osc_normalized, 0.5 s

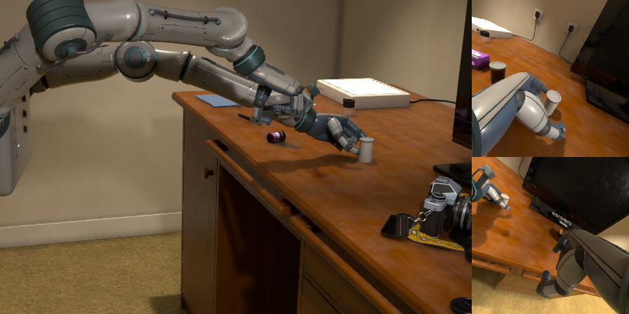R 648 -104 151, 8 4 -100, 100 -3 8, 23, tips 17 18 106, 17 77 105, 6 36 87, -9 31 78, -19 32 70. L 878 151 38, 69 -50 -52, -59 -81 0, 42, tips 15 -6 122, 15 -90 122, 6 -36 86, -9 -31 77, -18 -32 67. Camera 414 -1581 525, 9 95 -28, 100 -9 3

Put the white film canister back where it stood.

[0.000, 0.000, 0.000, 0.000, 0.000, 0.000, 0.51, 0.000, 0.000, 0.000, 0.000, 0.000, 0.000, 0.000, 0.000, 0.000, 0.000, 0.000, 0.000, 0.000, 0.000, 0.000, -0.110, 0.113, 0.050, 0.000, 0.000, 0.000, 0.10, 0.000, 0.000, 0.000, 0.000, 0.000, 0.000, 0.000, 0.000, 0.000, 0.000, 0.000, 0.000, 0.000, 0.000, 0.000]
